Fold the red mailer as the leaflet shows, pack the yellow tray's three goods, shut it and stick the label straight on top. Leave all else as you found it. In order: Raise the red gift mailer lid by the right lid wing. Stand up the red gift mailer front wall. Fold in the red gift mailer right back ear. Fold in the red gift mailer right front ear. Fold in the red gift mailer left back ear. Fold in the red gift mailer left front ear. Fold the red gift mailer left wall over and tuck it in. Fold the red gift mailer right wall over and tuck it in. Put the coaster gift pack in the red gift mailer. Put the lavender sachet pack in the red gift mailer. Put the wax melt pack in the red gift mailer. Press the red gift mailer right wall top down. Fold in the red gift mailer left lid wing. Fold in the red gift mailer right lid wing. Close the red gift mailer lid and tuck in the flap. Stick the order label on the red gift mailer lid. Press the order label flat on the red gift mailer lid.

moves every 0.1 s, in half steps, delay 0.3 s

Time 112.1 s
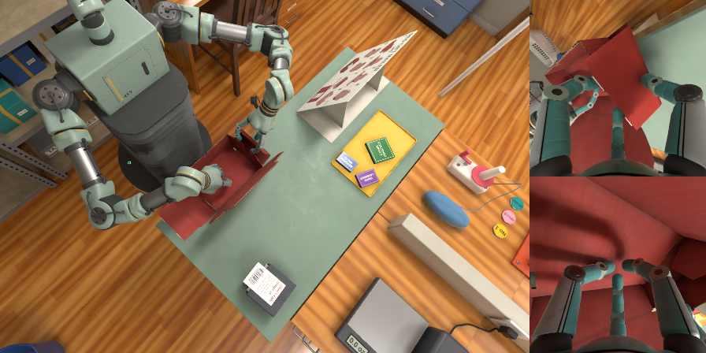C572 R490759325536588530566453558014t500487645i514508647m486508646e406732289 L515739357467587464559549564061t500544646i531482645m469482645e532712444

L563508570474500527500t500490501i498501501m502501501
L560518563474500525500t500489501
L542516546479500517500t500495500i496502500m503502500
Lt500495498i493504498m507504498
Lt500487495i483510493m517510493
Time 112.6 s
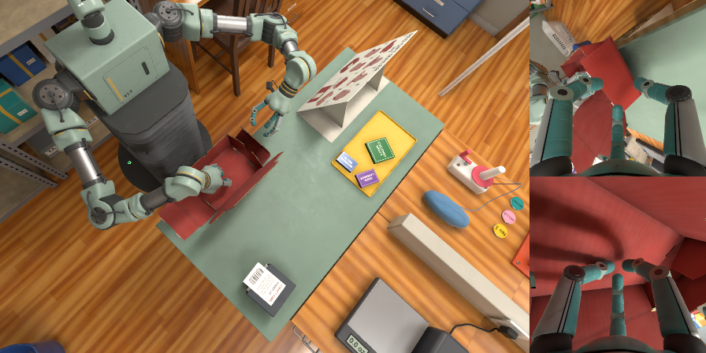C572 R490758325536588530566453559014t500486645i514508647m486508646e406732289 L528736371454574450550567554046t500531647i527485646m473484646e531717461

Lt500496499i497502499m503502499
Lt500504502i505497503m495497503
Rt500484506 Lm491495504
L491516491497500504500t500501501i500499501m500500501
L477546476490500511500t500493498i491505497m509505497
